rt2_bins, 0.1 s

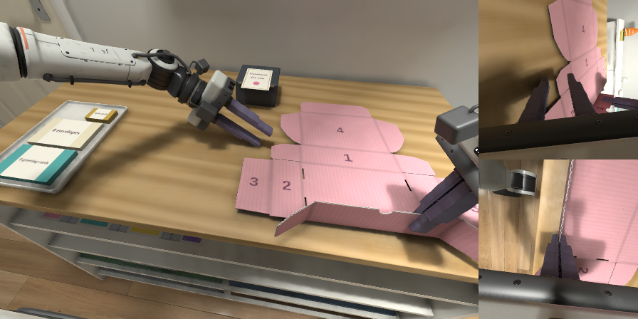R 352 -242 58, -2 0 -100, 100 3 -2, 1. L 542 30 34, 1 -83 -56, 0 -56 83, 36. Base. Head 10 48. Camera 147 14 381, 66 12 -74, 17 -98 0

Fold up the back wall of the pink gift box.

0 132 129 134 128 132 127 255 128 128 128 128 128 128 184 128 128 128 128 128
